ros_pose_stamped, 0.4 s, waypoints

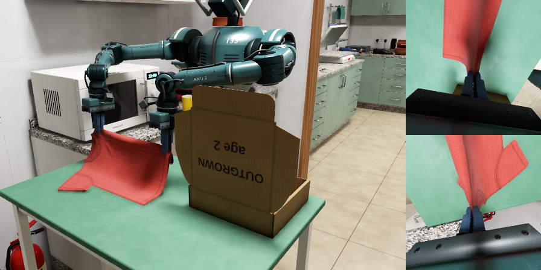R 494 -276 138, 9 0 -100, 100 1 9, 4. L 493 58 137, 8 1 -100, -100 0 -8, 4. Base. Camera 1253 772 528, -76 -57 -32, -60 80 0
right_pose: {position: {x: 0.4945, y: -0.2757, z: 0.1378}, orientation: {x: 0.702, y: 0.711, z: 0.030, w: 0.030}}
right_gripper: {position: 0.0039}
left_pose: {position: {x: 0.4928, y: 0.0584, z: 0.1372}, orientation: {x: -0.707, y: 0.706, z: -0.027, w: 0.032}}
left_gripper: {position: 0.0040}
base: {forward: 0.0000, left: 0.0000, turn_left: 0.000}

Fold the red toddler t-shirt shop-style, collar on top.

right_pose: {position: {x: 0.5052, y: -0.2747, z: 0.1660}, orientation: {x: 0.701, y: 0.709, z: 0.053, w: 0.053}}
right_gripper: {position: 0.0020}
left_pose: {position: {x: 0.5030, y: 0.0588, z: 0.1646}, orientation: {x: -0.705, y: 0.704, z: -0.052, w: 0.058}}
left_gripper: {position: 0.0014}
